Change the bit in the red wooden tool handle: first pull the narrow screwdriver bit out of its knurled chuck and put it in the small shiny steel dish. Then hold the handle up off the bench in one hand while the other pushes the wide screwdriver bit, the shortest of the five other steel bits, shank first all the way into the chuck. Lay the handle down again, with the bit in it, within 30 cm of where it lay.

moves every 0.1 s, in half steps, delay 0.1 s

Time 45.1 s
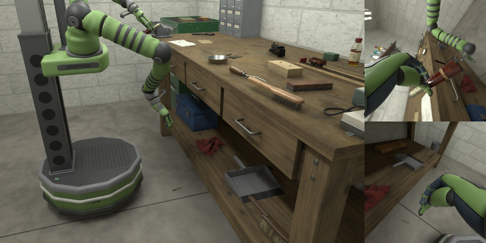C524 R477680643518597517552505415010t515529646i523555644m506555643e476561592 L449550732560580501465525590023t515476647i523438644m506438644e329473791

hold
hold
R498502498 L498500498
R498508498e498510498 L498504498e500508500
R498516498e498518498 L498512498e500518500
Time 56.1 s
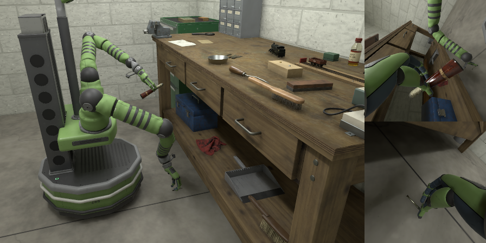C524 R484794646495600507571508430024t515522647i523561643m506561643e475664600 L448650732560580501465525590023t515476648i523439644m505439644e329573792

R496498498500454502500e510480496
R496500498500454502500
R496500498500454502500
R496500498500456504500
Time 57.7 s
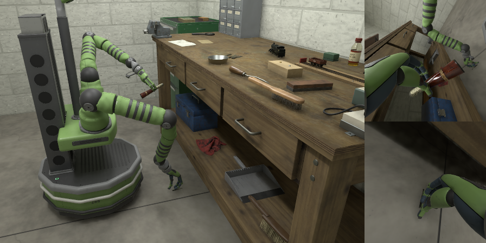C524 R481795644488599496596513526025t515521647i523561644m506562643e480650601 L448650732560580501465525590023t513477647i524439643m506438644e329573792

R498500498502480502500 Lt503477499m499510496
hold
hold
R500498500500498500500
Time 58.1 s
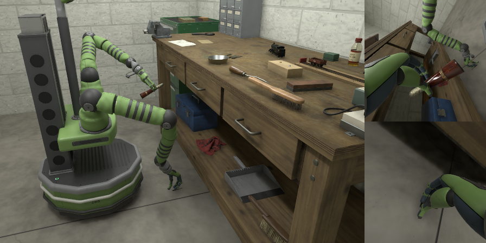C524 R481795644487599495592514537025t515521647i523561644m506562643e480650599 L448650732560580501465525590023t514476647i524439643m506438644e329573791

hold
hold
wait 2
R500500502 Lt504477499
hold
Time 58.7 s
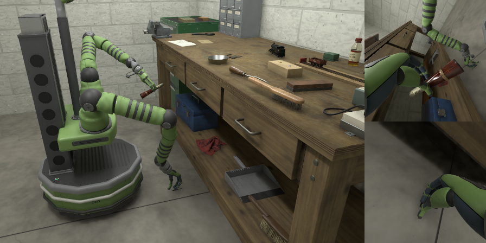C524 R481795644487599495592514537025t515521647i523561644m506562643e480650599 L448650732560580501465525590023t514476648i524439643m506438644e329573791

hold
hold
R500506502
R498514502
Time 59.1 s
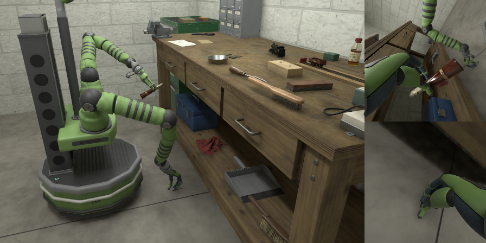C524 R481795644487599495592514537025t515521647i523561644m506562643e480650599 L448650732560580501465525590023t516477648i524439643m506438644e329573792

R498518502
R498516500
R500512500
R500510500
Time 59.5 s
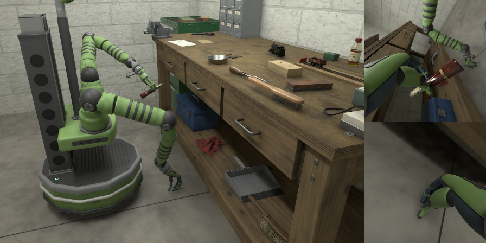C524 R480797645487599495592514537025t515521647i523561644m506562643e480652600 L448650732560580501465525590023t516477648i524439643m506439644e329573792

R500508500
R500506500
Rm500500501
Ri500501501
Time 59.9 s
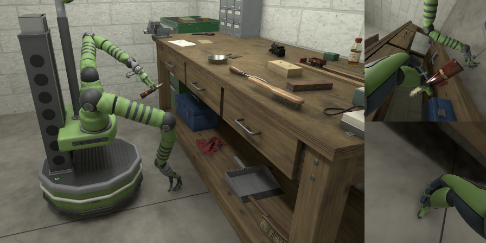C524 R481799645487599495592514537024t515521647i523561643m506561643e479653600 L448650732560580501465525590023t516477648i524439643m506439644e329573792

hold
Ri500502501m501502501
hold
Ri500503501m501502501
R498500498m500502502
R498496498
R498492498i500503501
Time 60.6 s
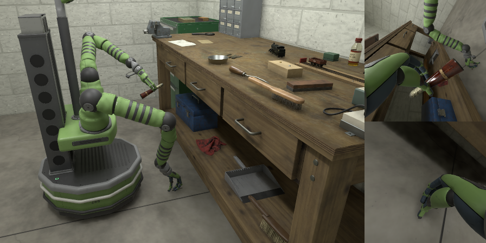C524 R481799645487599495592514537024t515521647i523561644m506561644e479654600 L448650732560580501465525590023t516477648i524439643m506439644e329573792

R500490500m500502501 Lt501477498
R500486500
R500482500m500500499
R500484500i500499500m500499499
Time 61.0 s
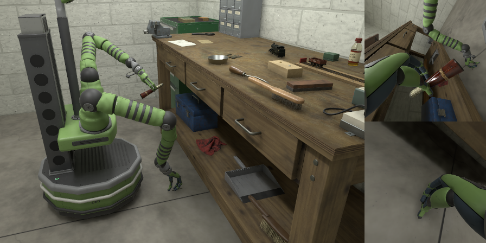C524 R480797645487599495592514537026t515521647i523563644m506563645e480652600 L448650732560580501465525590023t515477647i524439643m506438644e329573792

hold
Ri500498499
hold
hold
R500500500500508500500t500505500i500496500m500494499 L500520496500504504500
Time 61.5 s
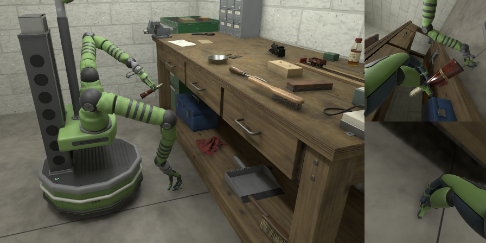C524 R480796645487599495592514537025t515521647i523561643m506562644e480651600 L448650732560580501465525590023t515477647i524439643m506438644e329573791

R502498500500518500500 L502544494500508508500
R502498500500530498500t500505500i500496501 L504578492500514514500
R504498500500538498500t500501500i500499500m500500501 L504598490502518516500
R502500500500544498500t500503500i500498499m500499500 L504614488503520520500
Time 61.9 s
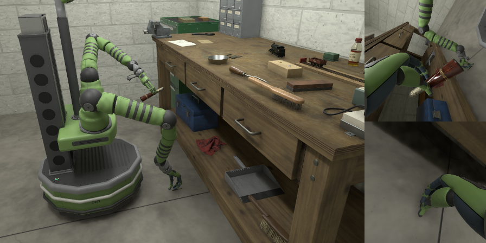C524 R481796645487599496595514527015t515526647i523557644m506556643e480651600 L449659731556583498468524592023t515477647i524439643m506438644e334575794

R504498500500546498500t500501500i500498499m500500501 L506620488503522520500
R504498500500546498500t500503500i500497499m500499499e492522496 L506622486503522522500
R504498498500546496500t500499500i500499501m500499500 L506622486503522522500
R502498500500546496500t500502500i500501500 L506622486503522522500
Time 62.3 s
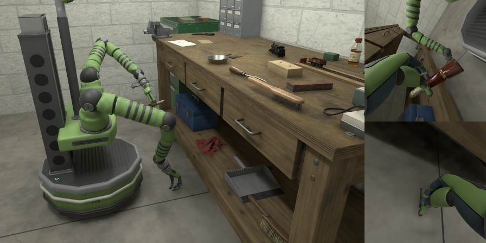C524 R481796645487599500599513501012t515528647i523555643m506556644e479653601 L449680729546589493478519596023t515477647i524439643m506438644e349584799

R502498500500546496500t500499500i500500501 L506624488503522522500t503477498
R504498502500546498500 L506624488503522522500
R504498500500546498500 L506622486503522522500
R502498500500546498500 L508622486503522522500
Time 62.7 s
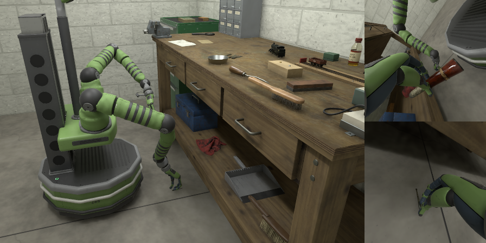C524 R482795645489599503596511474012t515528647i523555644m506555644e478657600 L450702727533594489488516598023t515477647i524439643m506438644e366596801

R502498500500546498500 L508622486503522522500
R502498500500546498500 L508622488503522522500
R504498502500546498500e490526496 L506618486503520520500
R504498500500546498500 L506608488503518518500e577578474
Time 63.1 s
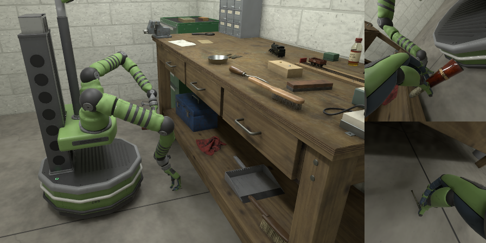C524 R483795645492599506586510449012t515527647i523555644m506555644e476660600 L450723724519597486499514599023t515477647i524439643m506438644e381610800

R504498500500546498500 L506596488502516516500e571568470
R504496500500546498500 L506576492502514514500e557558472
R502498502500546498500 L504560492502512510500e543548477
R502498502500546498500 L502534496
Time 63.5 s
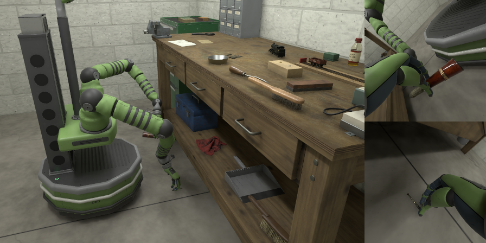C524 R483795646494600508569509428012t515527647i523555644m506555644e475664599 L451739722508599486507514599023t515477647i524439643m506438644e393623795

R502498502500544498500
R502498500500540498500 L500500498500500502500
R502498502500536498500
R502498500500530498500
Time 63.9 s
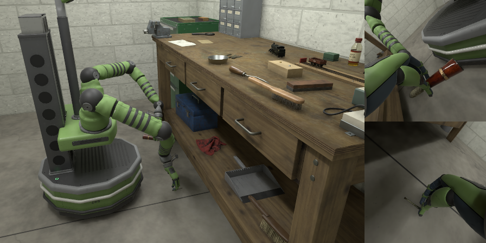C524 R484795646498600508549509413012t515527647i523555644m506555644e473667600 L451743722506599486509513599023t515477647i524439643m506438644e396626793

R500498502500522498500 L500498500
R500498500500514498500
hold
hold
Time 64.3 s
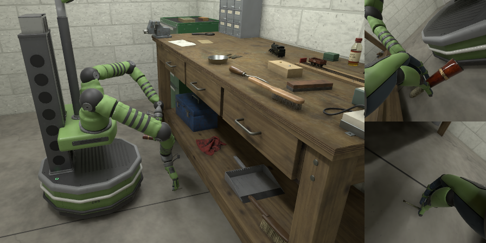C524 R484795646500600509537508408012t515527647i523555644m506555644e472669600 L451743722505599486509513599023t515477647i524439643m506438644e396627793

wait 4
L500496502
hold
hold
hold
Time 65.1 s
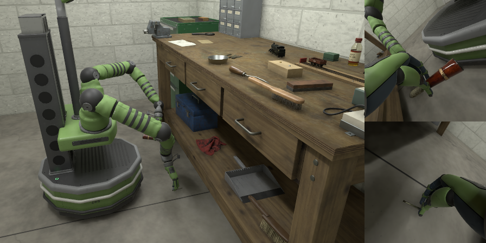C524 R484795646500600509537508407012t515527647i523555644m506555644e472669600 L451743722505599486509513599023t515477647i524439643m506438644e396626793

R500508498
R500516498498502502500
R500522498
R500518500
R498514500
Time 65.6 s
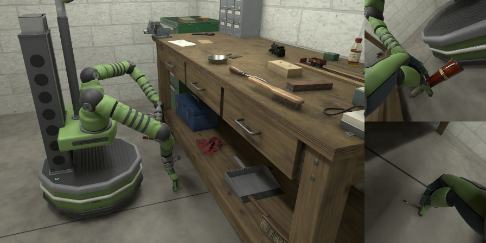C524 R484798646499600508536508407012t515527647i523555644m506555644e471671601 L451743722505599486509513599023t515477647i524439643m506438644e396626793

R500508500
R500504500
hold
Rt500502500i500497500m500497500
Rt500504499i500495500m500495500
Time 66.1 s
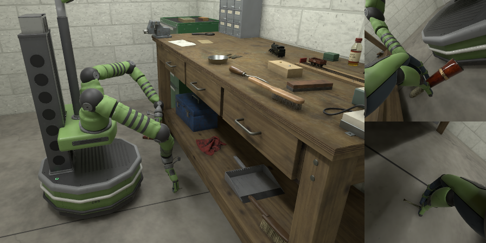C524 R484799646499600508536507407012t515527647i523554644m506555644e470672602 L451743722505599486509513599023t515477647i524439643m506438644e396626793

Rm500495500
Rt500505500i500495500m500495500
Rt500505500i500495500m500495500
Rt500501500i500495500m500495500
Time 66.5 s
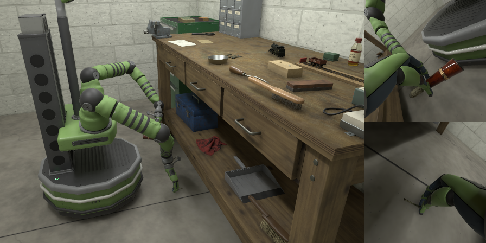C524 R484799645499600507536507407003t515531646i523549644m506550644e470672602 L451743722505599486509513599023t515477647i524439643m506438644e396627793

Rt500503500i500499499m500500499
Rt500504500i499499499
Rm500501499
Rt500505500i499498499m500499500
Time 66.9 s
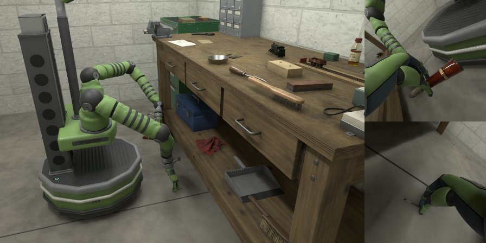C524 R484799646499600508536507407002t515532646i523548644m506549643e470672602 L451743722505599486509513599023t515477647i524439643m506438644e396627793

Rt501505500m500498500
Lt503476499i497517493
hold
hold
R500500500500492500500
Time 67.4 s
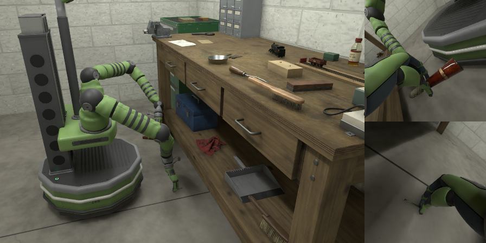C524 R484799646499600508536507407001t515532646i523548644m506549644e470672602 L451743722505599486509513599023t516477647i523439644m506438644e396626793

R502500500500482500500e502498494
R504500500500470500500
R504500498502462500500
R506500498502456500500
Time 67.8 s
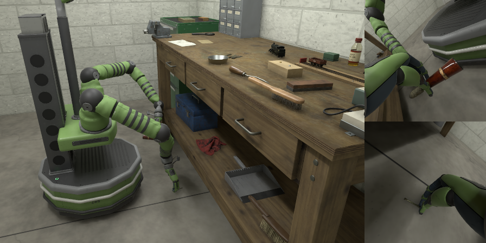C524 R484799646498600507543507410001t515532646i523548644m506548644e470672601 L451743722505599486509513599023t516477647i523439644m506439644e396627793

R506500498500452500500
R506500500500452500500
R504500500500452500500
R504500500500454500500
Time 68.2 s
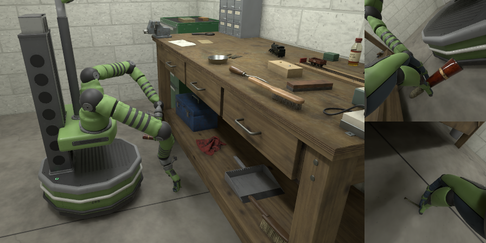C524 R485799645496600507566508425001t515532646i523548644m506548644e473668601 L451743722505599486509513599023t516477647i523439644m506439644e396627793

R506500498500454500500
R506500500500454500500e508482496
R506500500500452500500
R506500500500452500500
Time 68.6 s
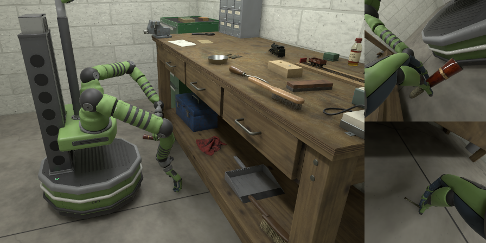C524 R486799645494600506583508445001t515532646i523548644m506548644e475664602 L451743722505599486509513599023t516477647i523439644m506439644e396627793

R506500498500452500500
R504500498502454500500
R504500498502454500500
R506500500502454500500
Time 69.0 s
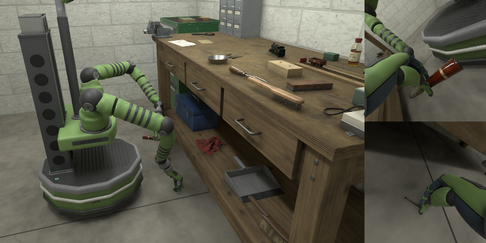C524 R487799645493600504595508470001t515532646i523548644m506548644e476660601 L451743722505599486509513599023t516477647i523439644m506439644e396627793

R504500500500454500500
R506500500500452500500
R506500500500454500500e506488492
R506500500500452500500
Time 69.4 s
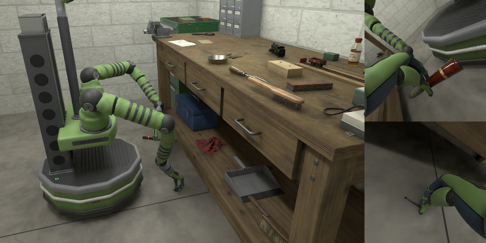C524 R487799645492600502600508497001t515532646i523548644m506548644e478657601 L451743722505599486509513599023t516477647i523439644m506439644e396626793

R504500500500454500500 L502500496
R504500500502454500500t499504500 L503510480500502500500
R506500500502454500500 L507524458500504502500t501476499m500510495
R506500498502454500500 L510542432500508506500
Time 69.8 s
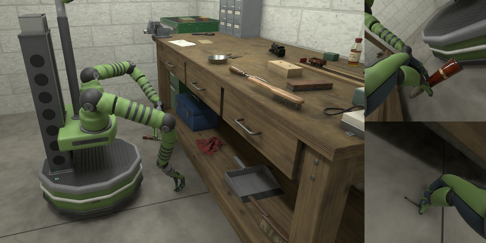C524 R488799645492600499597508524001t515532646i523548644m506548644e479655600 L451743722505599486509513599023t516477647i523439644m506439644e397627793

R506500500500454500500 L513554414500510510500
R506500500500454500500 L515564402502510510500
R506500500500452500500 L515566396502510510500
R506500500502452500500 L515568394502510510500
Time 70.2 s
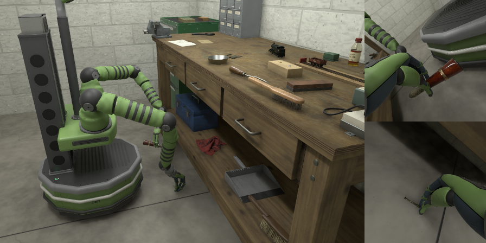C524 R489799645492600497587508549001t515532646i523548644m506548644e479653599 L453752709500599486514514598023t515477647i523439643m506439644e408635785

R506500500502452500500 L517568391500512510500
R506500500500454500500 L517568393500512510500
R506500500500456500500 L517568393500512510500
R504500500500458500500 L519570395500510510500
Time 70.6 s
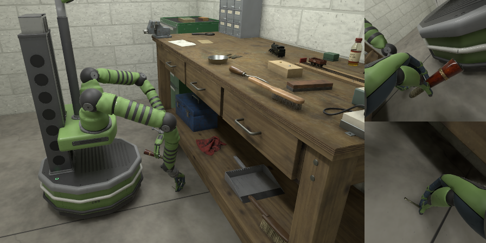C524 R490799645493600496570508571001t515532646i523548644m506548644e480652595 L455764691493599487519514597023t515477647i523439643m506438644e420646770

R504500500502462500500 L521572395500508508500
R504500500502470500500 L525572399500506506500
R504500500500478500500 L527572405
R502500500500486500500 L528568417502502500500
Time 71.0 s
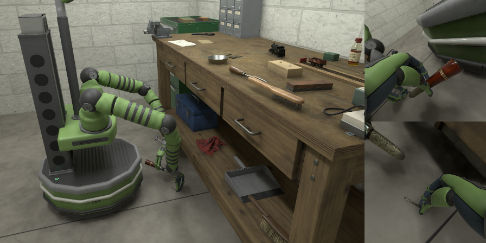C524 R491799644494600494551508585001t515532646i523548644m506548644e479653590 L458776673486598488524515596023t515477647i523439643m506438644e428659751

L526562429
R500500500 L522550443
L517538455
L511522474
